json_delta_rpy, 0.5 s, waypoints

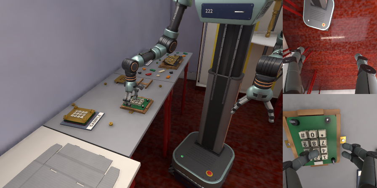R 459 -324 42, 7 2 -100, 95 31 7, 55, tips 0 -34 130, 12 38 138, -12 37 138. L 258 252 115, 0 0 -100, -21 98 0, 126, tips 0 75 145, 12 -74 147, -12 -74 147. Base. Camera 1011 319 621, -60 -60 -53, -68 73 -6

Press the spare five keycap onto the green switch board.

{"right": {"position": {"x": -2.8, "y": 3.3, "z": 22.2}, "rotation": {"roll": 0.9, "pitch": -1.2, "yaw": -0.1}, "grip": 0.50, "thumb": {"thumb_x": 0.0, "thumb_y": -8.1, "thumb_z": 10.5}, "index": {"index_x": 0.0, "index_y": -0.1, "index_z": 0.4}, "middle": {"middle_x": 0.0, "middle_y": -0.2, "middle_z": 0.4}}, "left": {"position": {"x": 5.4, "y": -2.2, "z": -0.2}, "rotation": {"roll": 0.1, "pitch": 0.3, "yaw": 0.0}}, "base": {"forward": 0.1, "left": 0.0, "turn_left": 0.0}}
